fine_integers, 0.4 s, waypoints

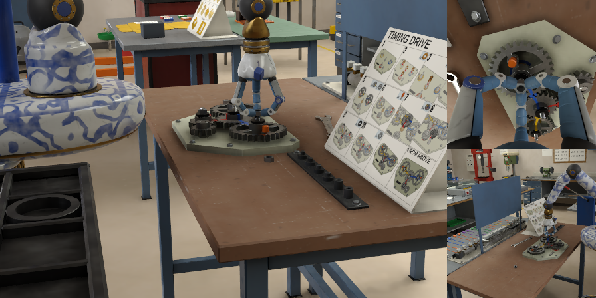R 491 53 68, 0 0 -100, -74 68 0, 14, tips 0 -16 131, 13 7 131, -12 7 131. Base. Camera 71 -1472 452, 21 94 -28, 97 -22 -3
49085,5339,6774,12608,-28762,31,1411,0,-1640,13116,1332,653,13086,-1224,667,13054,0,0,0

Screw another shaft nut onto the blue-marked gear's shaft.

49174,5475,6759,12567,-28768,27,32,0,-1139,12843,697,223,12706,-683,358,12785,-10,-38,1
